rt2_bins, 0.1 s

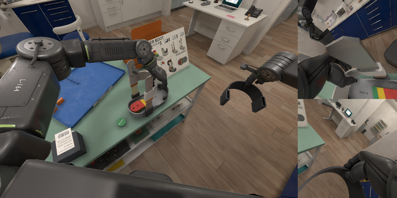R 571 -399 252, 0 0 -100, 82 -57 0, 0, tips 13 33 104, 20 42 105, 5 44 105, -8 36 47, -19 35 42. L 527 23 229, 5 8 -100, 17 98 9, 22, tips 13 -21 105, 20 -56 106, 6 -56 105, -8 -34 51, -18 -34 46. Base. Head 8 54. Camera 128 8 672, 58 8 -81, 14 -99 0

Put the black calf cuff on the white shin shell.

0 128 128 128 128 128 128 253 128 128 128 128 128 128 128 128 128 128 128 128 128 128 128 128 128 141 128 128 128 183 128 128 128 128 128 128 128 128 128 128 128 128 128 128 128 128 128 128 128 128
